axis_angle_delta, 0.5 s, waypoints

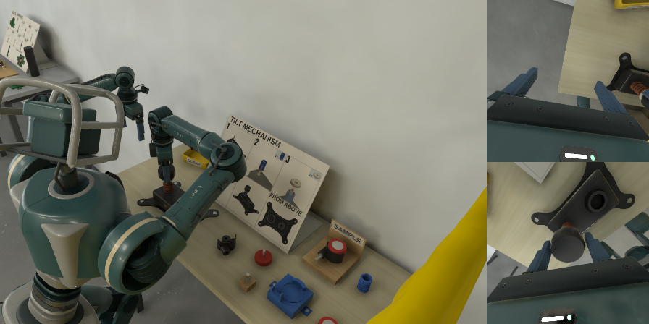R 377 82 126, 1 0 -100, -60 -80 0, 63. L 430 325 164, 0 0 -100, -10 -100 0, 110. Base. Camera -284 -748 926, 64 50 -58, 64 -77 5

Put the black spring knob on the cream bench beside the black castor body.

right position: 0.0 0.0 0.0; rotation: 0.01 0.00 -1.00 64.7
left position: 0.0 0.0 0.0
base: 0.0 0.0 0.0
